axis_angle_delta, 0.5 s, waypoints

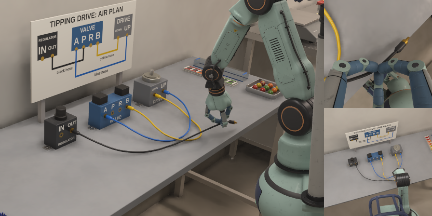R 240 -266 902, -20 -29 -94, -98 8 18, 1, tips 0 -8 134, 7 4 130, -9 6 133. Base. Camera 76 1590 1769, 19 -89 -41, -96 -25 9

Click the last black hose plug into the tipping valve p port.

position: 1.1 -0.8 -3.2; rotation: -0.18 0.06 0.98 7.7; gripper: 0.0; thumb: 0.0 0.5 -0.4; index: -0.2 -0.1 -0.2; middle: 0.7 -0.5 -0.5
base: -0.1 0.0 0.0
